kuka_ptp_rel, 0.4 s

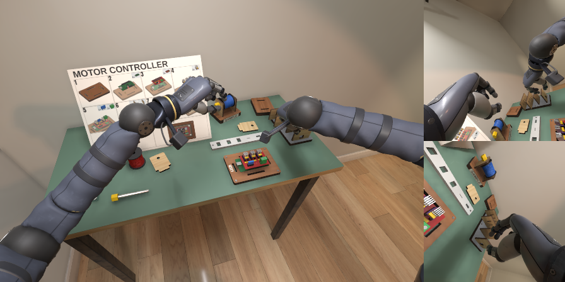R joints 65 67 -73 116 29 -82 38, 547 -392 116, 7 -55 -83, 100 6 5, 19, tips 15 30 124, 24 63 125, 6 64 125, -10 40 65, -21 39 59. L joints 50 13 -48 99 55 -33 -5, 563 -146 242, 35 -68 -65, -29 57 -76, 5, tips 15 -32 124, 15 -62 126, 6 -44 74, -10 -40 66, -21 -39 60. Torso joints 645. Base. Head -14 46. Camera 129 -19 558, 68 -16 -71, -23 -97 0

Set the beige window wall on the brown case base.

R: PTP_REL {A1 -0.72, A2 -2.36, A3 -2.86, A4 -5.61, A5 -8.63, A6 -0.14, A7 -4.26}
R: GRIP(20.3)
R: SET_index({index_x 0.0, index_y 1.4, index_z 0.2})
R: SET_ring({ring_x 0.0, ring_y 0.0, ring_z 0.9})
L: GRIP(5.5)
